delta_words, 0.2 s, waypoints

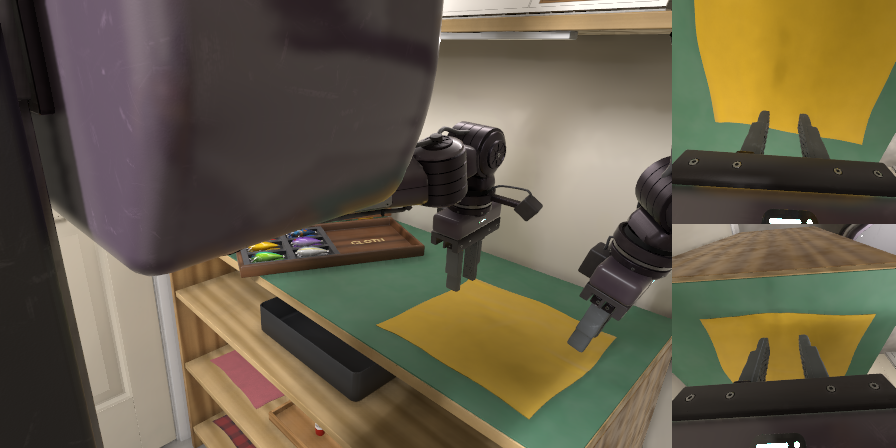R 324 341 503, -17 96 22, -74 3 -68, 34. L 201 338 650, 5 99 9, -74 9 -66, 34. Base. Camera 1202, 0 36 93, 100 -1 0

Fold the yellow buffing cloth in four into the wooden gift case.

R right 1 down 6 away 9 tipnear 1 cw 2 tipleft 2 L left 10 down 9 away 21 tipnear 2 cw 1 tipleft 1 B500500500
